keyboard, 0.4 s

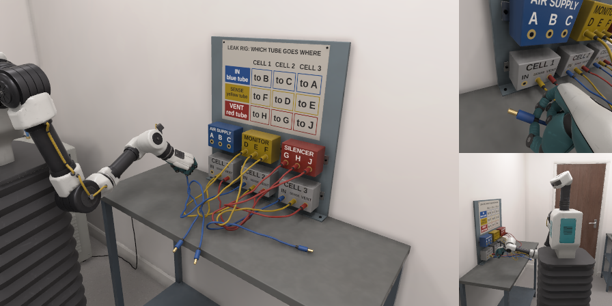R -166 553 1232, 0 90 44, 100 -3 6, 0, tips 18 36 106, 20 55 108, 7 45 62, -10 42 56, -22 42 51. Base. Camera 636, 0 36 93, 100 -1 0

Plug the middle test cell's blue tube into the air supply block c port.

> d29 r62 s19 i5 e15 l1 thumb 0 1 -1 index 0 -1 0
